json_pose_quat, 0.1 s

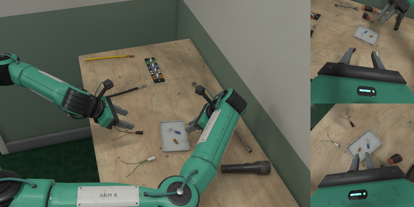R 657 -465 96, -3 60 -80, 100 6 1, 20. L 546 -272 137, 57 -46 -67, -63 -77 -1, 60. Camera -75 -743 944, 63 36 -69, 49 -87 -1
{"right": {"position": [0.657, -0.465, 0.096], "rotation": [0.227, -0.649, -0.692, -0.219], "gripper": 0.020}, "left": {"position": [0.546, -0.272, 0.137], "rotation": [0.133, 0.861, -0.309, 0.381], "gripper": 0.060}}

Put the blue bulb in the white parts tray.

{"right": {"position": [0.638, -0.493, 0.121], "rotation": [0.229, -0.648, -0.693, -0.218], "gripper": 0.060}}
